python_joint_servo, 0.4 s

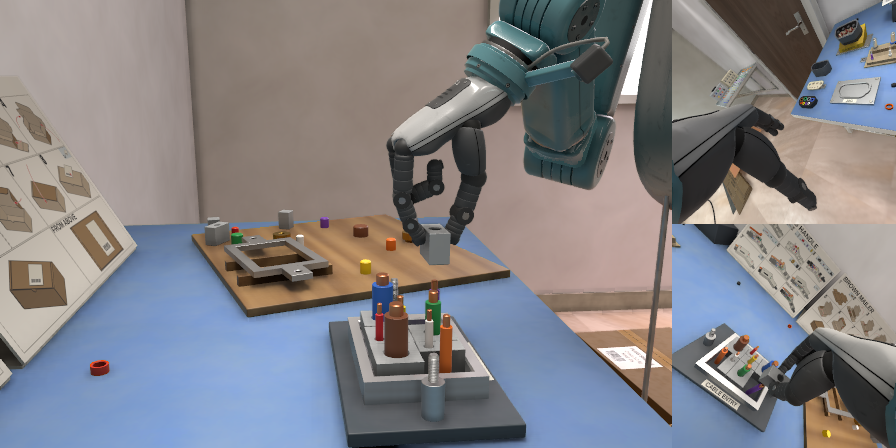R joints 9 9 -28 128 -19 -106 46, 392 -173 124, 0 0 -100, 90 -44 0, 6, tips 16 31 124, 16 59 125, 7 45 62. L joints 50 104 -58 124 57 -57 68, 373 500 248, 0 0 -100, -86 -50 0, 96, tips 15 12 123, 21 -106 124, 4 -106 125. Torso joints 424. Base. Camera 756 279 267, -49 -84 -23, -86 51 -2
right.servo_j([0.160, 0.162, -0.491, 2.231, -0.340, -1.847, 0.811])
right.gripper.move(0.006)
right.move_thumb(0.016, 0.031, 0.124)
right.move_index(0.016, 0.059, 0.125)
right.move_middle(0.007, 0.045, 0.062)
left.servo_j([0.867, 1.813, -1.010, 2.168, 0.998, -0.995, 1.181])
left.gripper.move(0.096)
left.move_thumb(0.015, 0.012, 0.123)
left.move_index(0.021, -0.106, 0.124)
left.move_middle(0.004, -0.106, 0.125)
torso.move(0.424)
base.move(0.000, 0.000, 0.000)

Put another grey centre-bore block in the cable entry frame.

right.servo_j([0.156, 0.157, -0.499, 2.218, -0.348, -1.833, 0.820])
right.gripper.move(0.000)
right.move_thumb(0.017, 0.044, 0.120)
right.move_index(0.018, 0.048, 0.121)
right.move_middle(0.007, 0.044, 0.063)
left.servo_j([0.866, 1.813, -1.011, 2.167, 0.999, -0.993, 1.181])
